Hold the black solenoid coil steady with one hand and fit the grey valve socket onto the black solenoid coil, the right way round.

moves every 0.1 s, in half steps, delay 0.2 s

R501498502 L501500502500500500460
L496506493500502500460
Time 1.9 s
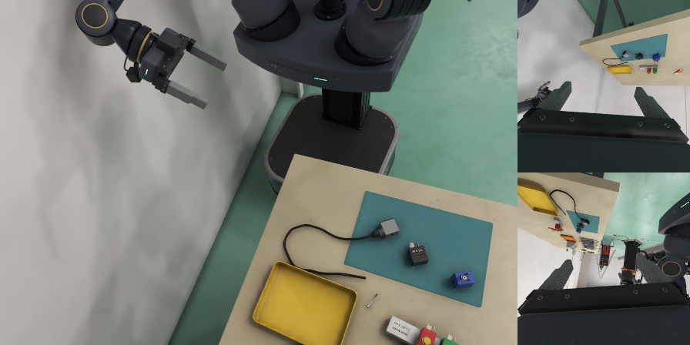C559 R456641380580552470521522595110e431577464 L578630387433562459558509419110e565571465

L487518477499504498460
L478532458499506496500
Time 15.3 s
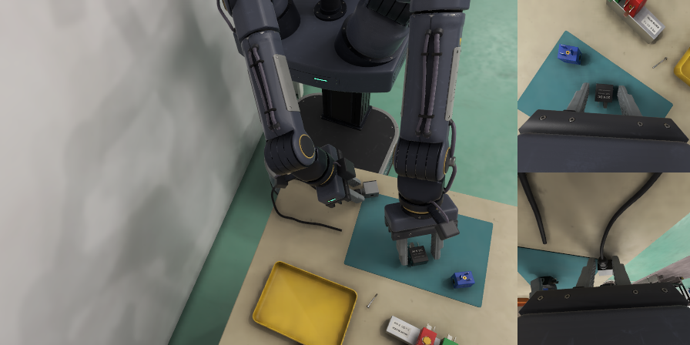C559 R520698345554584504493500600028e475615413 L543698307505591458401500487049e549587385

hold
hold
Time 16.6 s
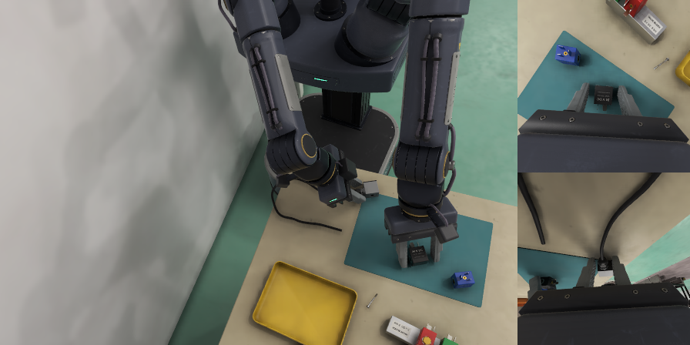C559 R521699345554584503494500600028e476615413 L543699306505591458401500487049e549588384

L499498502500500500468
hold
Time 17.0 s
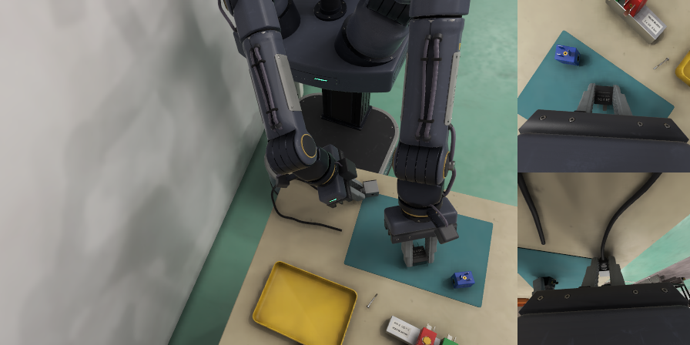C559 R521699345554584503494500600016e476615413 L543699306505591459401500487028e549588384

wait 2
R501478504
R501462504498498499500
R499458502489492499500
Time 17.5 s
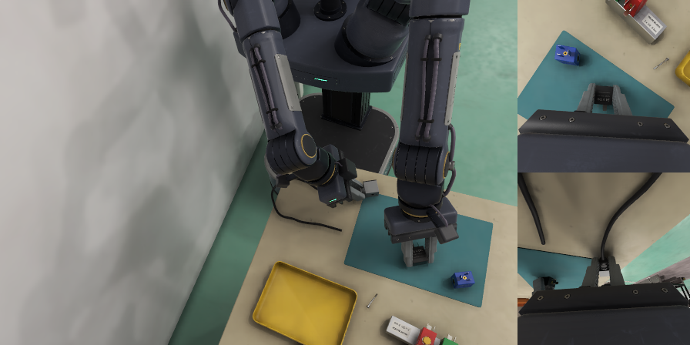C559 R521699345554584503494500600016e476615413 L543699306505591459401500487028e549588384

R497468505481486499500
R497476505475480499500
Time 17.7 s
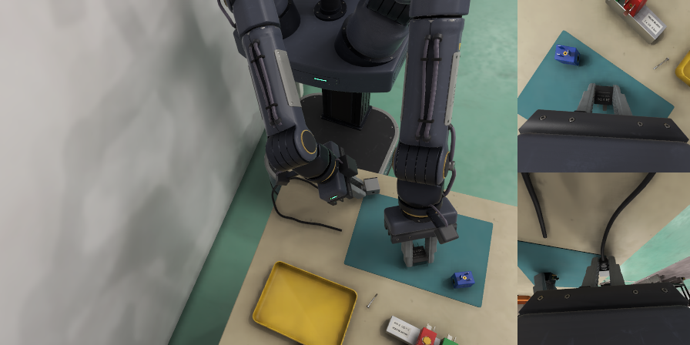C559 R521695345554584503494501600016e475613414 L543699306505591459401500487028e549588384

R497482505471478500500
R497486505471478500500
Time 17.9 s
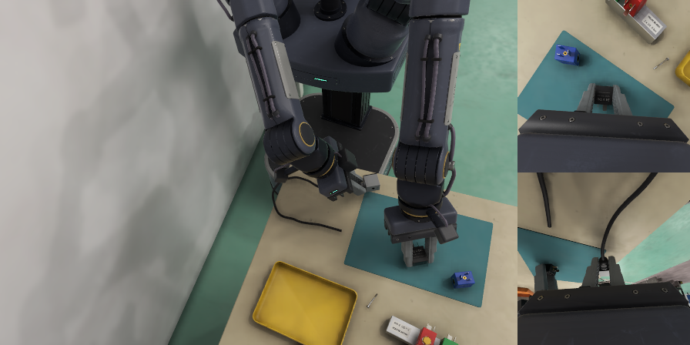C559 R521692345554584500489507599016e475609415 L543699306505591459401500487028e549588384

R497486505468476498500 L499498502498502501500
R497488505468476498500
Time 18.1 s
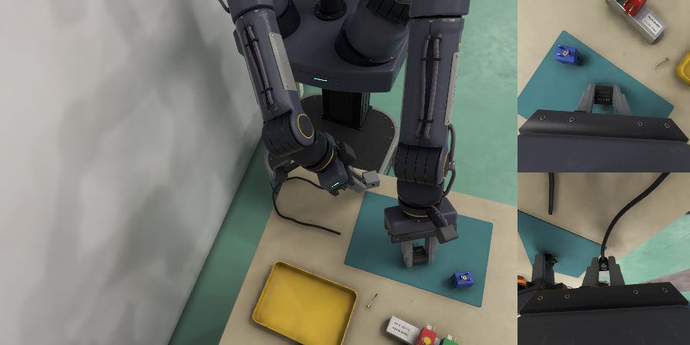C559 R520690345554584495481518597016e473606417 L543699306505591459401500487028e549588384

R497490505468478498500
R497490505471478500500
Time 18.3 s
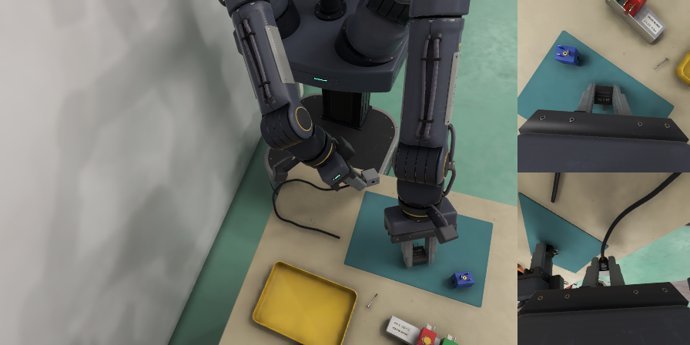C559 R520689346555583491473528592016e471603419 L543699306505591458401499487028e549588384

R497490505470478498500
R499490504470478498500
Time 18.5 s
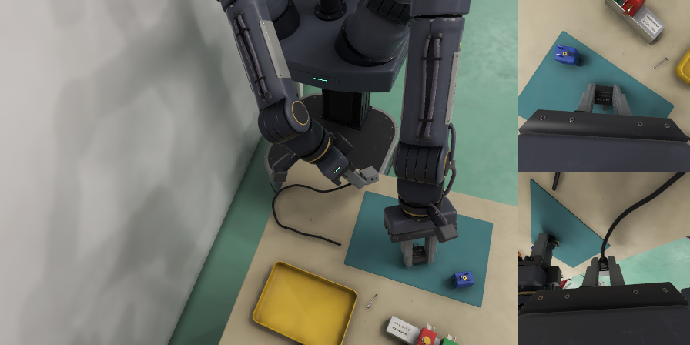C559 R520688346556581486465539585016e468601420 L543699306505591458401499488028e549588384

R500490506470478498500
R500492506469478500500
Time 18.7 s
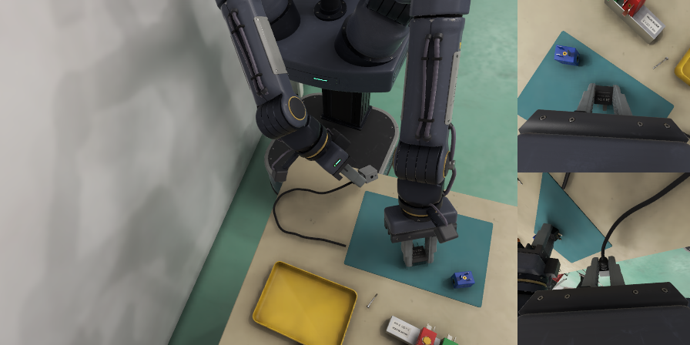C559 R520687346558579482458548577016e465599421 L543699306505591458401499488028e549588384

R500490506468478498500
R500490506468476498500
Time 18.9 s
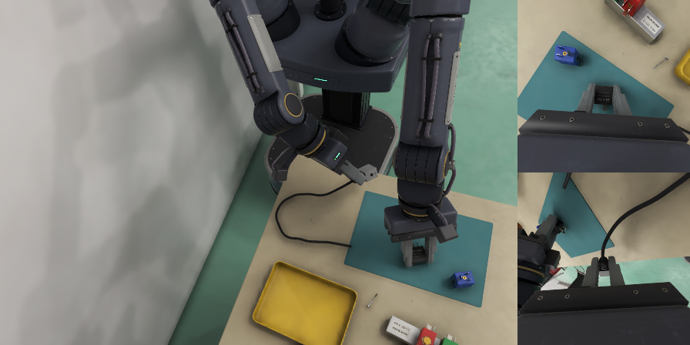C559 R520686347560577478453556568016e462599422 L543699306505591458401499488028e549588384

R498490507468476498500
R498490507468478498500
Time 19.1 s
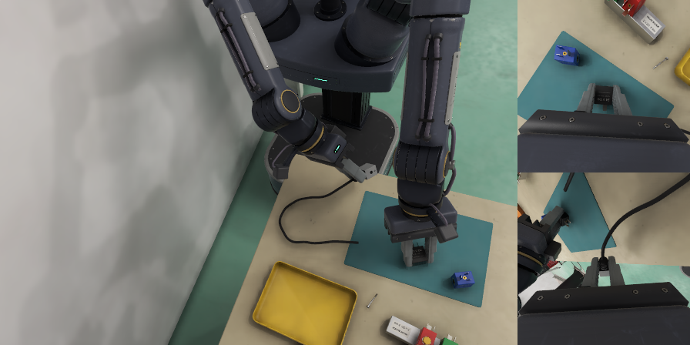C559 R520685347562574474448564556016e458598422 L543699306505591458401499488028e549588384

R500490508471478500500
R500490508471478500500
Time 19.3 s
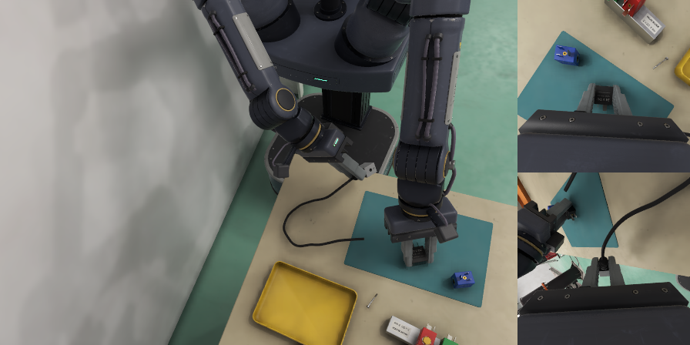C559 R520685347565570471443570544016e453599422 L543699306505591458401499488028e549588384

R500490508468476498500 L499496502
R500492506468476498500 L499480502
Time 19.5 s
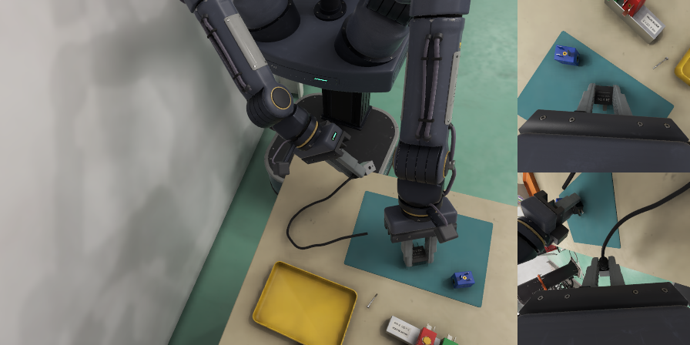C559 R520684348567567469440574531016e448600422 L543699306505591458401499488028e549588384

R500490506468478498500 L497462503501500502500
R501490510470478498500 L493456510501502510500
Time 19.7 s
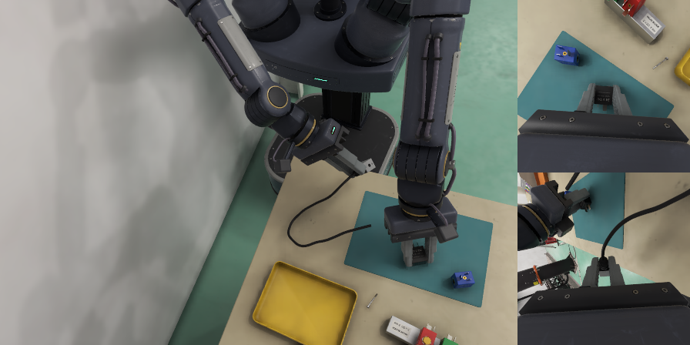C559 R520683349570563467438577517016e443602422 L543699306505591458401499488028e549588384

R499490511470478498500 L486462518502502520500
R500490508468476498500 L477476523502504531500
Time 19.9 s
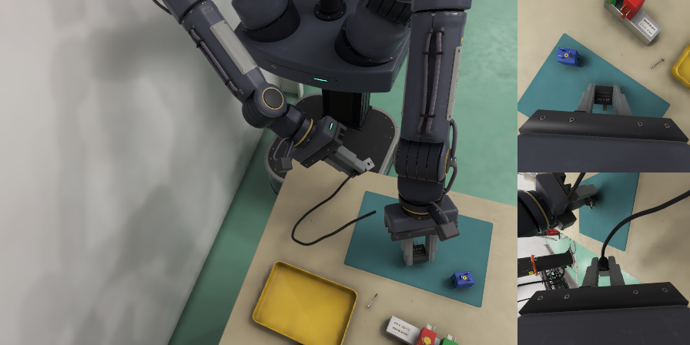C559 R520682349573559466438578503016e438605422 L543695306504591458401499488028e550586386

R500490508468476498500 L472488526503504534500
R500490508468478498500 L471492529504504538500
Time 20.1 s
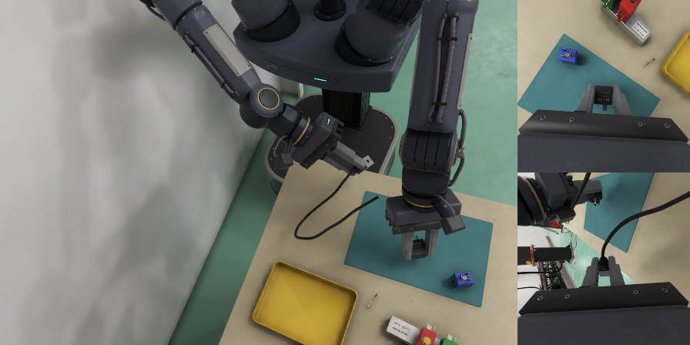C559 R520681350576555466439578489016e433608421 L542691308497591459401492488028e556584389

R499490511470478498500 L471492529504504538500
R499490511468478498500 L473492528504504538500
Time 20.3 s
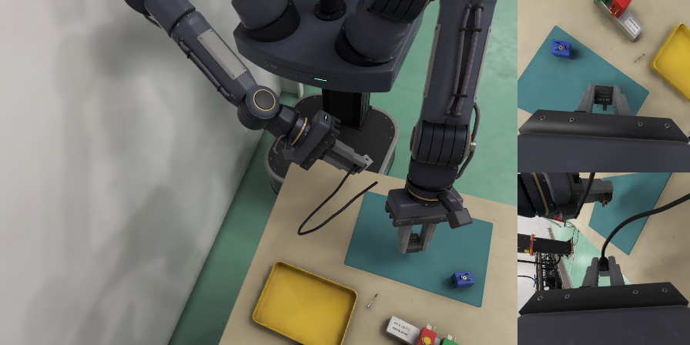C559 R520680350579551467440576475016e428612421 L539690311486591460403480489028e564584390

R500490508468478498500 L471494529504504538500
R501492510470476498500 L471492529504504538500
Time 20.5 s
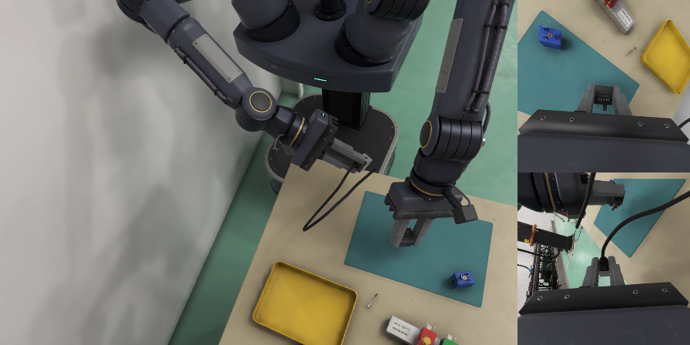C559 R520679351582547468443573462016e424616421 L536690313473588462406467490028e571585391

R499490511470476498500 L471492529504504536500
R499490511468478498500 L473492528502504537500
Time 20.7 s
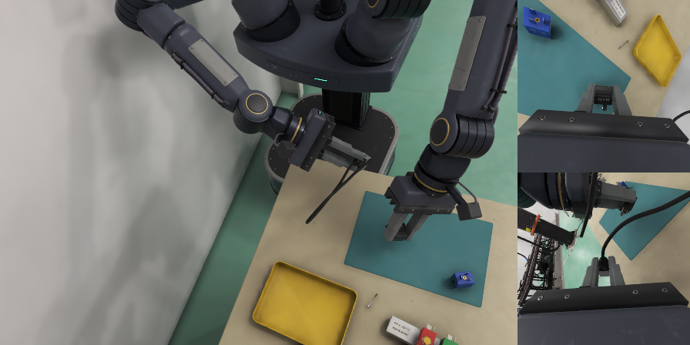C559 R520679352585543469447568449016e421620421 L533689316460584464411454491028e579587392

R499490511468478498500 L473492530502504539500
R499492511469478500500 L473492530504504538500
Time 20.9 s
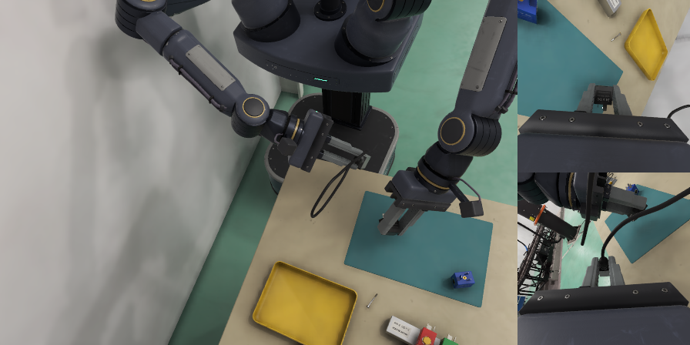C559 R521678353588540473452562437016e418624421 L530689319449579466418443491028e585590392

R499492511469478500500 L473490528504504538500
R499490511468478498500 L473490528504504538500
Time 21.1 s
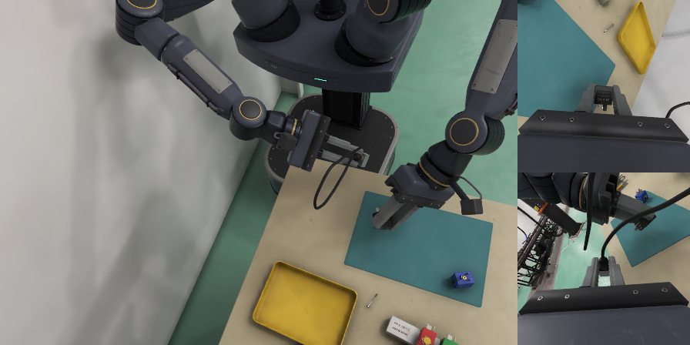C559 R520677354590536475458554427016e416628421 L527688322438572467427433491028e593595393

R501492510470476498500 L475490530504504536500
R498492507470478498500 L475490530504504536500
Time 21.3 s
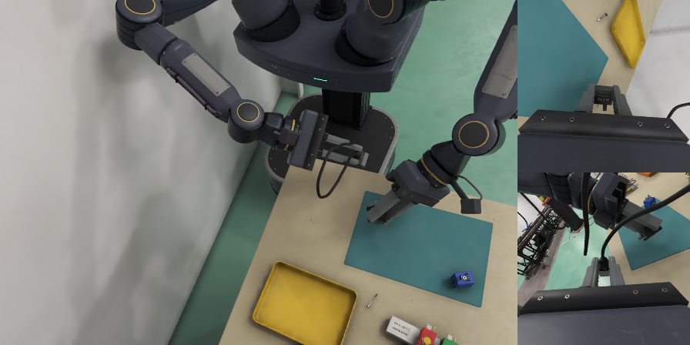C559 R520676354592534479464544418016e415631421 L524687325428563470437423491028e600600393

R497494505473480499500 L476488527503504534500
R496496499475482499500 L480490526502502531500
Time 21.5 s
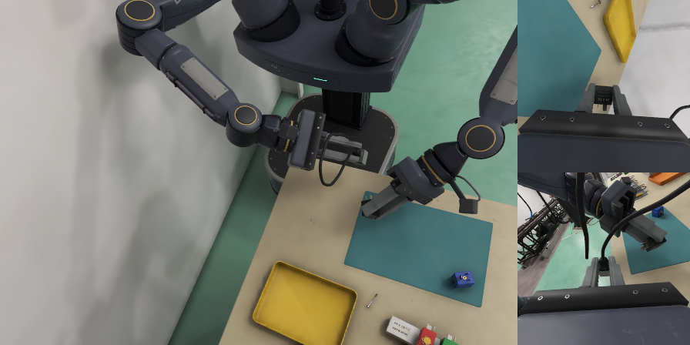C559 R521675355593531483472535410016e414635420 L522686328420553472447416490028e606606394

R498496494479484500500 L487490527503502524500
R498500484487490499500 L493492529502502516500
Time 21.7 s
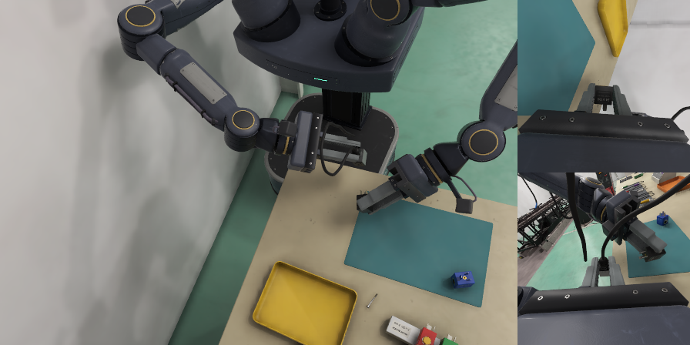C559 R520675355595530487479525406016e414638420 L519685330414543474458410490028e611613394

R498500478 L498492530
R496500485 L499494519499500502500
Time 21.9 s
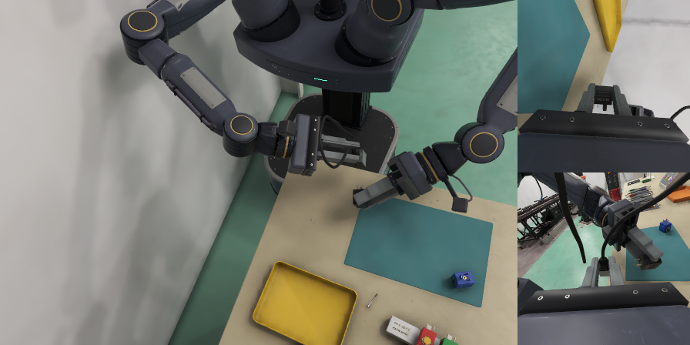C559 R520675355595529490485518403016e415640419 L518684333410535474467406489028e615619395

hold
L499500504
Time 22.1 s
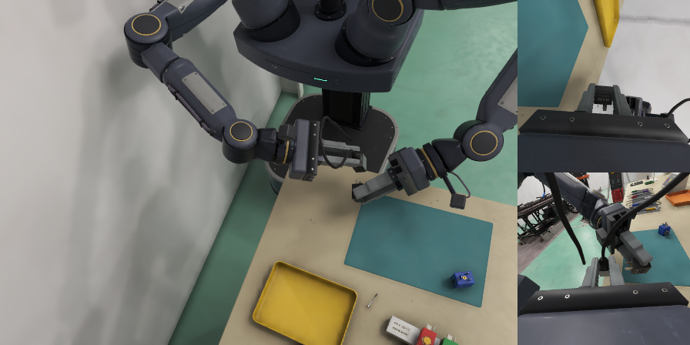C559 R520675352596528492487516402016e417641418 L518684336409532475470405489028e617620396

hold
hold
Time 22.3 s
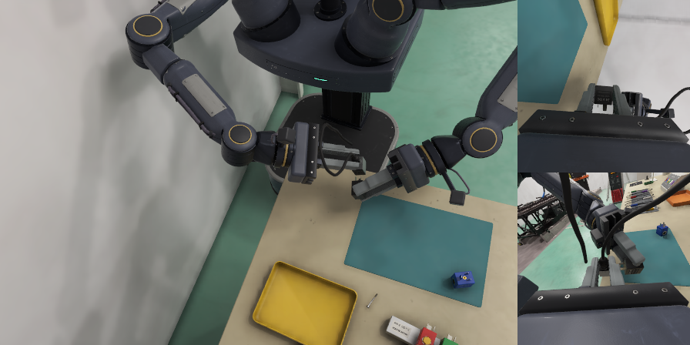C559 R519675351596528492487516402016e417642417 L518683337409532475470405489028e617621397

hold
hold
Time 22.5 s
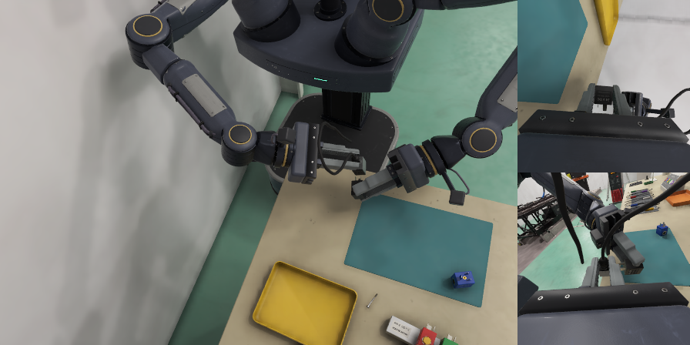C559 R519675351596528491487516402016e417642417 L517684337409532475470405489028e617621397

hold
hold
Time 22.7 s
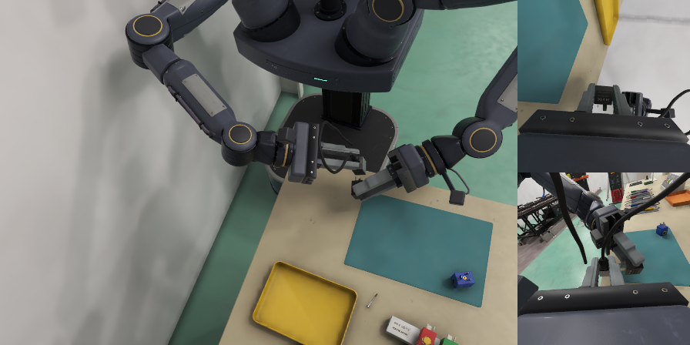C559 R519675351596528491487516402016e417642417 L518684337409532475470405489028e617621397

hold
R499498498498502501500
R500500494498504499500
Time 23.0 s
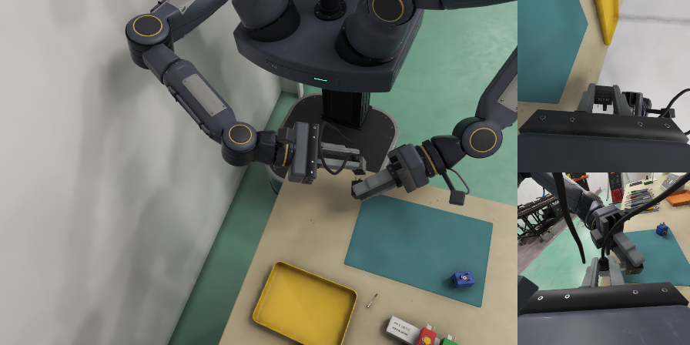C559 R519675351596528491487516402016e417641417 L518684337409532475470405489028e617621397

R500500494
R499500496
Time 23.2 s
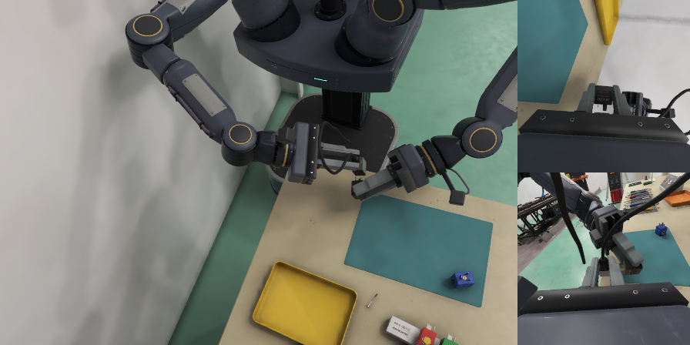C559 R519675351595528490486515402016e417641417 L518684337409532475470405489028e617621397

R499498498
R498498499
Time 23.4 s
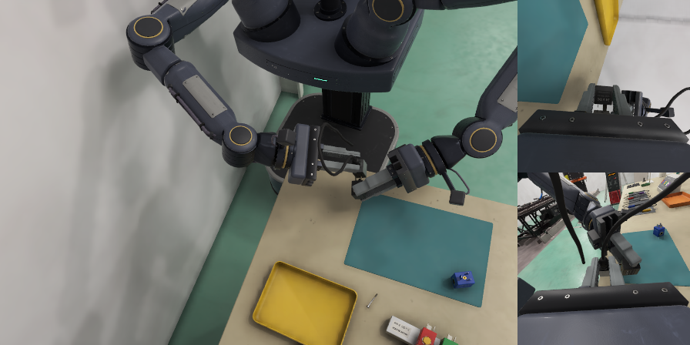C559 R520675350596528490485515402016e417642417 L518684337409532475470405489028e617621397

R498498499
R497500497
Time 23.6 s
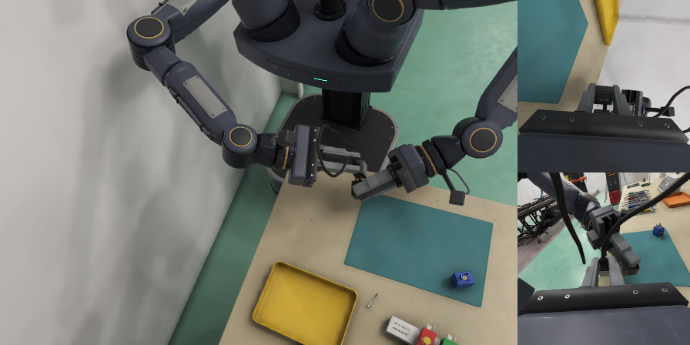C559 R520676349596528490485515402016e417642417 L518684337409532475470405489028e617621397

R499500496
R499500496
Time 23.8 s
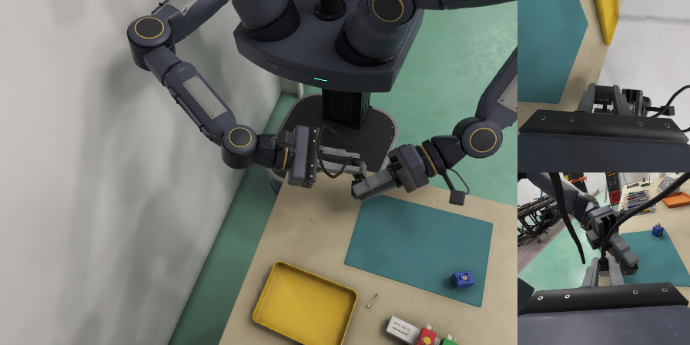C559 R519676349596528490485515402016e418642417 L518684337409532475470405489028e617621397

R498500494498502501500
R498500492496502501500
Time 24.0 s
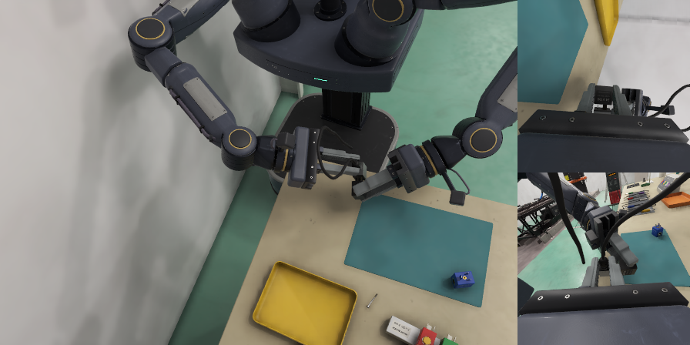C559 R519676348596528490485515402016e418643416 L518684337409532474470405489028e617621397

L497496505
R496498495
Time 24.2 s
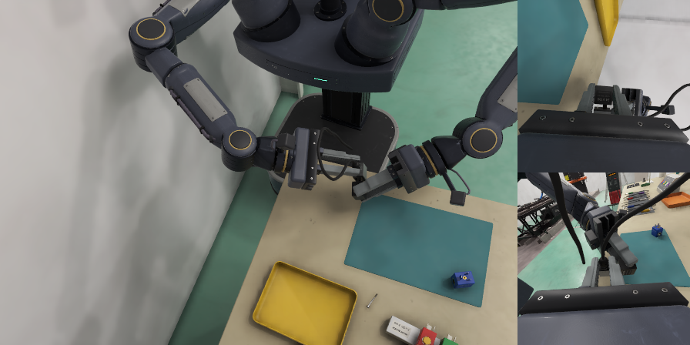C559 R519676348596528490485515402016e418643416 L518684336409532474470405489028e617621397

hold
hold
